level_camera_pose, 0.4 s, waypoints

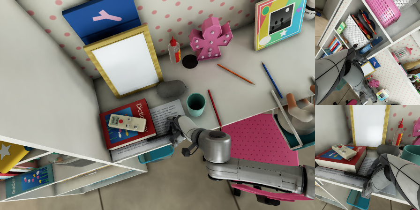R -80 845 172, -57 81 -16, -27 0 96, 16, tips 16 28 122, 18 73 123, 7 47 80, -11 43 72. L -228 213 -237, 60 18 78, 79 -27 -55, 104, tips 9 10 133, 25 -112 135, 7 -113 135, -11 -113 131. Camera 1618, -14 94 33, 99 14 0
R480711293443581484473500596016t500500500i500500500m500500500r500500500 L443553191560518578579473445104t500500500i500500500m500500500r500500500

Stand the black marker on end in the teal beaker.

R480712293443581484473500596011t500504501i500496501
